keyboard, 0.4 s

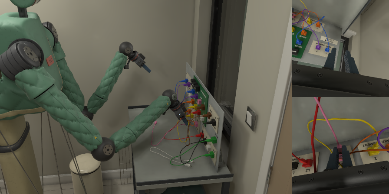R 226 896 1489, 51 86 5, -11 0 99, 11. L 1 647 1746, 64 74 21, -31 0 95, 24. Base. Camera 983, -1 44 90, 100 2 0

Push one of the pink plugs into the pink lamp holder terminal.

R> a63 f6 s7 k2 j16 x10
